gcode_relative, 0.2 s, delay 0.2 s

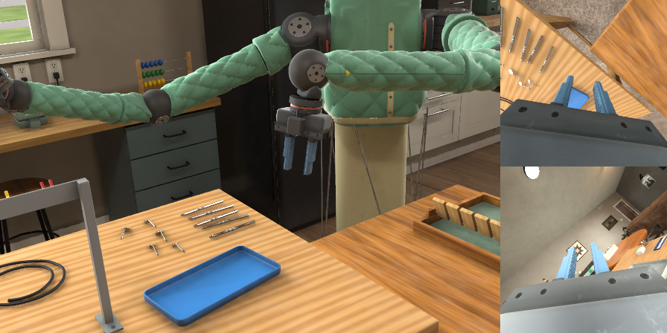R 884 -953 1176, 92 1 40, 26 -78 -57, 28. L 868 -206 961, 11 -14 -98, 39 92 -9, 38. Camera 2005 -106 1402, -92 -17 -36, -15 99 -6

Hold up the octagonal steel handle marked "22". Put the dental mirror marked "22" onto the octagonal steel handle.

T1 G91 G1 X5.1 Y41.9 Z-41.2 A-5.5 B12.8 C5.5 S27.7
T2 G91 G1 X-9.4 Y-17.4 Z-9.4 A-0.9 B-2.1 C-4.6 S38.0
